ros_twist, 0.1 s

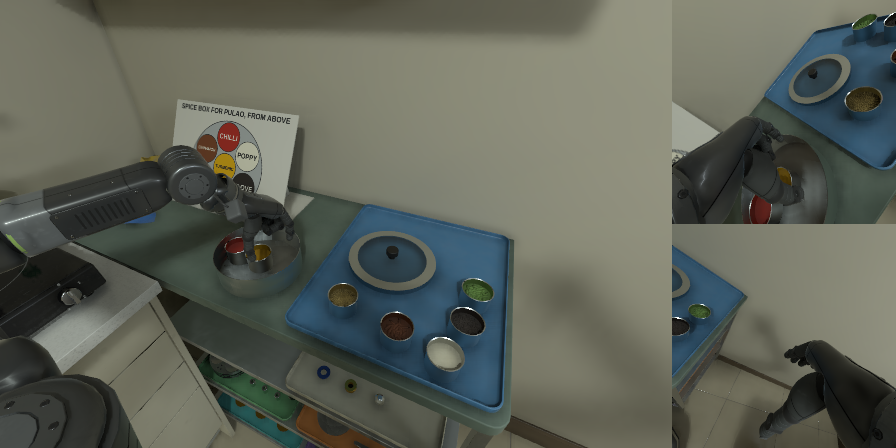R 404 -206 233, 0 0 -100, 100 0 0, 96, tips 15 -12 123, 21 106 124, 4 106 125, -13 107 122, -28 104 102. L 391 430 96, 1 1 -100, -98 21 -1, 51, tips 15 -2 125, 15 -92 125, 6 -43 73, -10 -41 63, -22 -40 57. Base. Camera 84 51 498, 65 46 -60, 56 -83 -2

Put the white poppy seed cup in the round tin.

right_twist: {linear: {x: 0.002, y: -0.003, z: -0.001}, angular: {x: 0.00, y: 0.00, z: 0.00}}
right_gripper: {position: 0.096}
right_thumb: {thumb_x: 0.000, thumb_y: 0.000, thumb_z: 0.000}
right_index: {index_x: 0.000, index_y: 0.000, index_z: 0.000}
right_middle: {middle_x: 0.000, middle_y: 0.000, middle_z: 0.000}
right_ring: {ring_x: 0.000, ring_y: 0.000, ring_z: 0.000}
right_little: {little_x: 0.000, little_y: 0.000, little_z: 0.000}
left_twist: {linear: {x: 0.002, y: -0.236, z: -0.003}, angular: {x: 0.02, y: -0.02, z: -0.44}}
left_gripper: {position: 0.051}
left_thumb: {thumb_x: 0.000, thumb_y: 0.000, thumb_z: 0.000}
left_index: {index_x: 0.000, index_y: 0.000, index_z: 0.000}
left_middle: {middle_x: 0.000, middle_y: 0.001, middle_z: 0.010}
left_ring: {ring_x: 0.000, ring_y: 0.000, ring_z: 0.000}
left_little: {little_x: 0.007, little_y: 0.002, little_z: 0.015}
cmd_vel: {linear: {x: 0.000, y: 0.000}, angular: {z: 0.00}}
